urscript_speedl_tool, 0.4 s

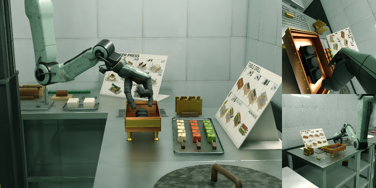R 0 397 1522, 18 91 -37, 91 -2 40, 31, tips 19 21 149, 20 91 150, 8 52 89, -14 48 80. Base. Camera 529, 0 23 97, 100 1 0

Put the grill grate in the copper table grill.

speedl(in_tool([-0.008, 0.000, -0.020, 0.00, 0.00, 0.00]), a=5)
rq_move(186)
set_thumb([0.000, 0.000, 0.000])
set_index([0.000, 0.000, 0.000])
set_middle([0.000, 0.000, 0.000])
set_ring([0.000, 0.000, 0.000])
set_base([0.000, 0.000, 0.000])
